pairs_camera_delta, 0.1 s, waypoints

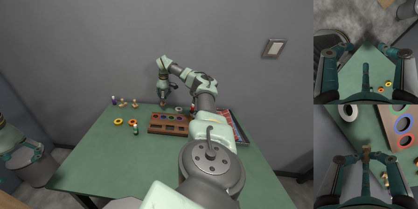R 44 -45 832, 2 77 63, -92 26 -30, 16, tips 0 -16 146, 14 8 146, -13 8 146. L -423 177 361, -20 83 53, -88 -39 26, 67, tips 0 41 146, 36 -21 147, -36 -21 146. Base. Head -60 34. Camera 535, 0 -82 -57

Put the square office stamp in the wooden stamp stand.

R: position x=+8 y=+3 z=-48 rotation rx=+0.0 ry=-3.5 rz=-2.5 grip=-15 thumb thumb_x=+0 thumb_y=+10 thumb_z=-4 index index_x=-12 index_y=-7 index_z=-7 middle middle_x=+13 middle_y=-7 middle_z=-7 | L: position x=+1 y=+0 z=-1 grip=+1 thumb thumb_x=+0 thumb_y=+2 thumb_z=-1 index index_x=+0 index_y=+0 index_z=+0 middle middle_x=+0 middle_y=+0 middle_z=+0 | base forward=+0 left=+0 turn_left=+0.0 | head pan=+0.2 tilt=+0.0
